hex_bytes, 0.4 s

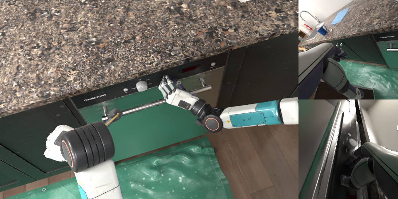R -12 885 577, -28 5 96, -91 -34 -25, 29, tips 14 25 122, 21 70 123, 3 68 122, -13 71 119, -28 73 108. L -233 636 233, 0 100 0, 87 0 -49, 93, tips 15 10 122, 21 -103 119, 4 -105 123, -13 -106 119, -28 -101 98. Camera 1694, -8 87 49, 100 10 0

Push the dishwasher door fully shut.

80481479C80C7FE79E9808137C280880083E80081385380B7FF8298018018308018007FF800800800800000800800800800800800800800800800800800800800800
